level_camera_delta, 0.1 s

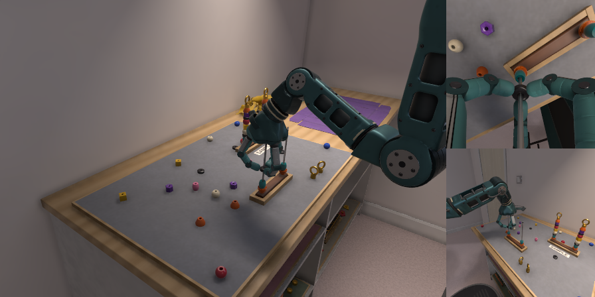R 113 413 710, 0 100 0, 98 0 -20, 18, tips 0 -18 136, 15 9 136, -15 9 136. Base. Camera 510, 1 44 90, 100 -2 0

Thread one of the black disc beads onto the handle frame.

R500483500500501500503t500499500i501500500m499500500 B500500500
